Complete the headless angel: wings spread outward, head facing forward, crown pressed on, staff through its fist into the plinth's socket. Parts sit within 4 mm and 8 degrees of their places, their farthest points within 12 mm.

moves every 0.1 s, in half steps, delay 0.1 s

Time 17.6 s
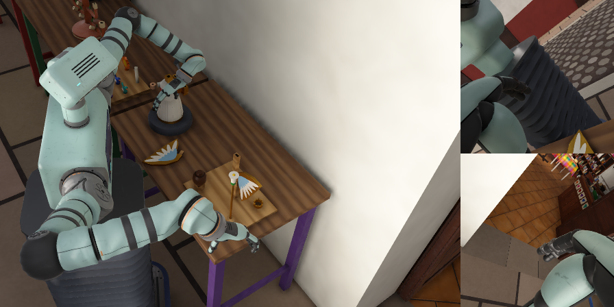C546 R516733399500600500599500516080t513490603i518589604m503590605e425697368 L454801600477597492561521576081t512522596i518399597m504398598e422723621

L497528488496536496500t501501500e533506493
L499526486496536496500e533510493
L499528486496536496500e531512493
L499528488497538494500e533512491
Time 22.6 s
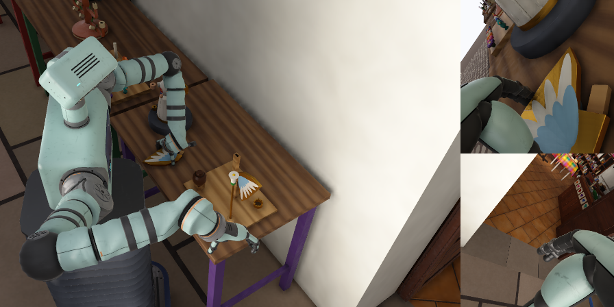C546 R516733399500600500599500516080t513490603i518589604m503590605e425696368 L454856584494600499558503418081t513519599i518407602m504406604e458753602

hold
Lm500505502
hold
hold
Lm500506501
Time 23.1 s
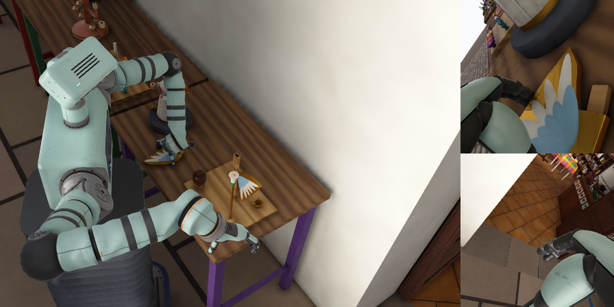C546 R516733399500600500599500516080t513490603i518589604m503590605e425697368 L454856584494600499558503418081t513520598i518407602m504408604e458753602

hold
hold
Lm500505501
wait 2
Lt500499500i500501500m500501500
Lt500494503i500505502m500503501
Lt500488505i500508503m500505501
Lt500486505i500510503m500507501
hold
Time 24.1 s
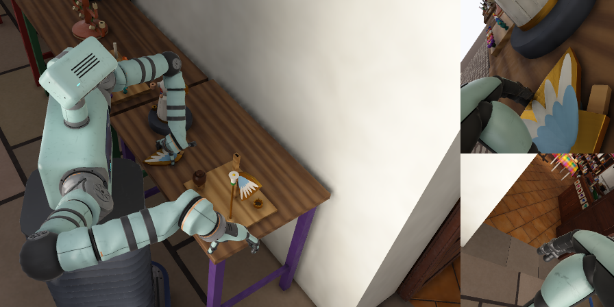C546 R516733399500600500599500516080t513490603i518589604m503590605e425697368 L454856584494600499558503418081t513515601i518410603m503408604e458753601

Lt500487503i500512503m500508502
Li499512504
Li499513504
Lt501490502i499515504
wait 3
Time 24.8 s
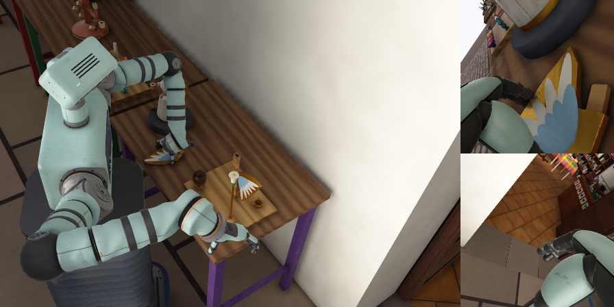C546 R516733399500600500599500516080t513490603i518589604m503590605e425697368 L454856584494600499557503418081t513512602i518409603m503411605e458753602

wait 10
Lt502491502i499516504
hold
hold
hold
L500490502
L500478502
L498468502
L498464500
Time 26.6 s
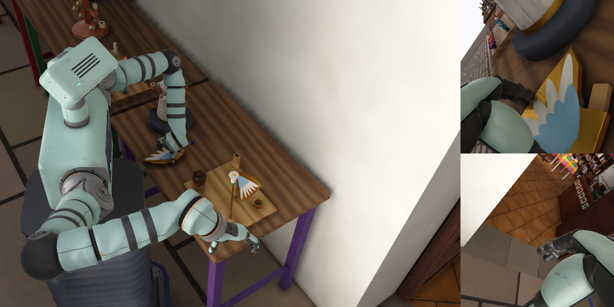C546 R516733399500600500599500516080t513490603i518589604m503590605e425697368 L455853584494600499557502418081t515513602i517410604m503413605e458751602

L498466500t498491502
L496470500
L498482500
hold
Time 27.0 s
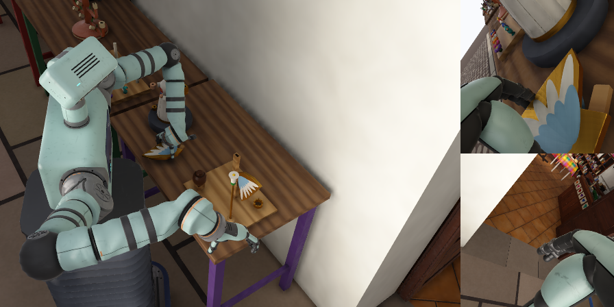C546 R516733399500600500599500516080t513490603i518589604m503590605e425696368 L455847584495600499557502418081t514513602i517410604m503413605e457745604

hold
hold
L496480502
L498458500
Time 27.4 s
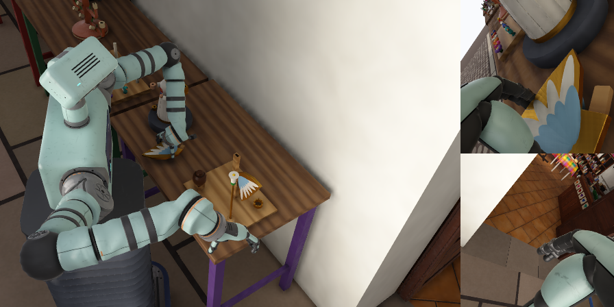C546 R516733399500600500599500516080t513490603i518589604m503590605e425696368 L455846584494600499557502418081t514513602i517410604m503413605e457745604

L510436501494492496500
L520422502489484493500
L528424500485480489500
L532436499483478487500
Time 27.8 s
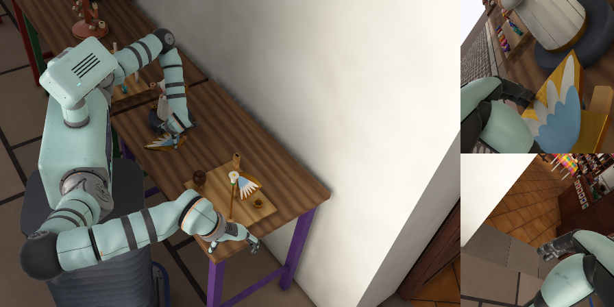C546 R516733399500600500599500516080t513490603i518589604m503590605e425696368 L458832584499600493564495423081t513513602i517410604m503413605e452734609

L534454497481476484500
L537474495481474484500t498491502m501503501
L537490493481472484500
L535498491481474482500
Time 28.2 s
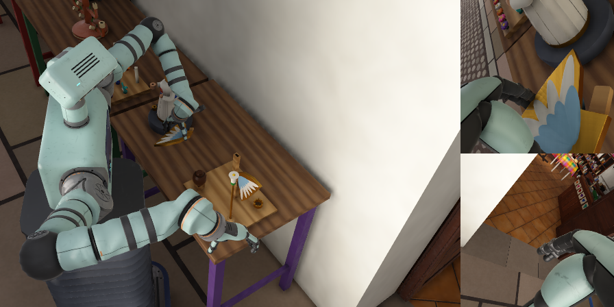C546 R516733399500600500599500516080t513490603i518589604m503590605e425697368 L467824582513597480575477438081t513513602i517410604m504413606e443727614

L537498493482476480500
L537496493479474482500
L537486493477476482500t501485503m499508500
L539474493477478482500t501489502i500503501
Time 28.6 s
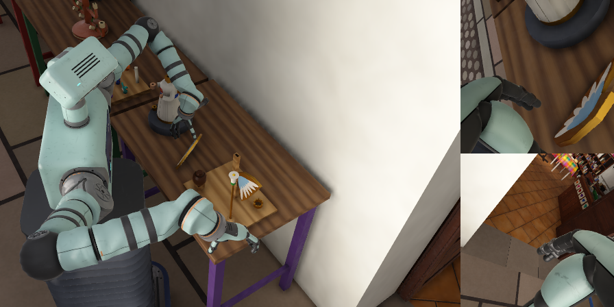C546 R516733399500600500599500516080t513490603i518589604m503590605e425696368 L476823580531590470581459459074t512505604i517423607m504415606e438728617

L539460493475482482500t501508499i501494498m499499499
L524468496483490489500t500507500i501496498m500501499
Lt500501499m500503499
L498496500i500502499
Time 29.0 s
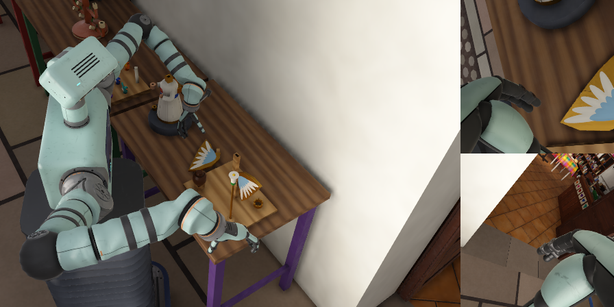C546 R516733399500600500599500516080t513490603i518589604m503590605e425696368 L483817579543582462580446475075t512507604i518421606m503419605e432727619

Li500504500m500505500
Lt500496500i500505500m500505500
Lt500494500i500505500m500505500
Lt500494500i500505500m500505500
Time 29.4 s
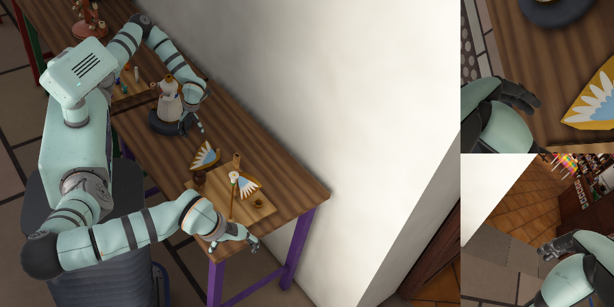C546 R516733399500600500599500516080t513490603i518589604m503590605e425697368 L483817579543582462580446474062t513500604i518425605m503425605e432727619

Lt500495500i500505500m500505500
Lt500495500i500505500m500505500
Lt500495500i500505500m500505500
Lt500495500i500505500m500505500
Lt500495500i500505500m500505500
